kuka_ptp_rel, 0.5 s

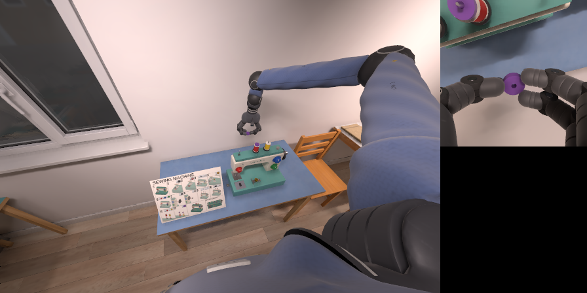R joints 103 55 -119 95 -69 3 66, 786 -470 1099, 5 -1 -100, 43 90 1, 17, tips 0 -22 158, 15 18 160, -15 17 160. Torso joints 926. Base. Head -20 45. Camera 134 -37 1744, 66 -24 -71, -34 -94 0

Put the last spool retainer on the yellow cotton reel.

PTP_REL {A1 5.02, A2 12.03, A3 1.57, A4 7.78, A5 -6.45, A6 -1.80, A7 11.15}
GRIP(2.4)
